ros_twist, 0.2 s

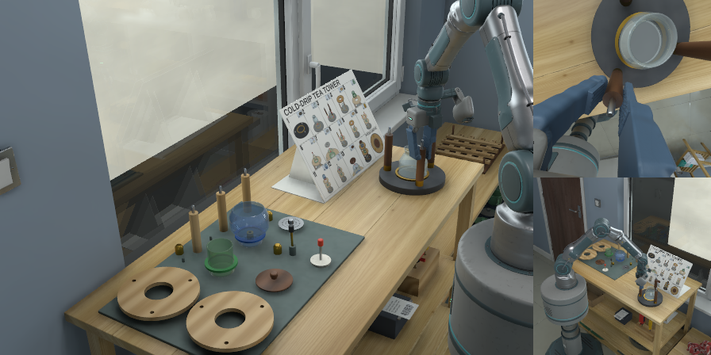R 427 -409 123, 0 0 -100, -51 -86 0, 23. Base. Camera -190 1222 946, 52 -72 -46, -82 -57 -4

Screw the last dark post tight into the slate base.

twist: {linear: {x: -0.003, y: -0.005, z: -0.001}, angular: {x: 0.00, y: 0.00, z: 0.07}}
gripper: {position: 0.033}
cmd_vel: {linear: {x: 0.000, y: 0.000}, angular: {z: 0.00}}
